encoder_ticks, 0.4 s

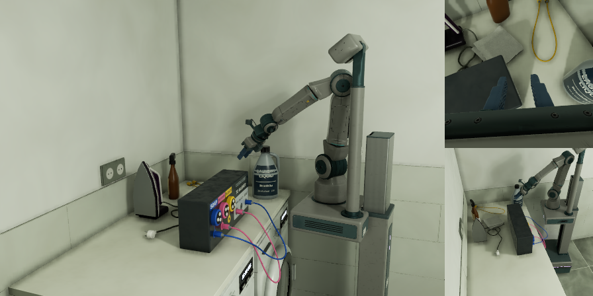R joints 30 -15 51 137 150 -20 59, 450 112 270, 66 -11 -75, -16 -99 0, 36. Torso joints 586. Base. Camera -434 1755 698, 51 -84 -20, -86 -51 -2
2387,1874,2633,3603,3750,1823,2725,36,586,0,0,2048

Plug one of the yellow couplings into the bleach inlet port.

2386,1874,2632,3603,3751,1823,2724,36,586,5,0,2062
